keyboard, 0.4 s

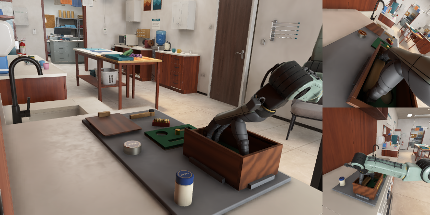R 185 315 632, -9 99 -7, -55 0 84, 115, tips 20 -14 146, 28 133 145, 5 132 147, -16 127 145. Base. Camera 371, 1 28 96, 100 -4 0

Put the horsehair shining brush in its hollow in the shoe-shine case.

> d1 f9 x3 thumb -1 -3 0 index 0 1 0 middle 1 1 0
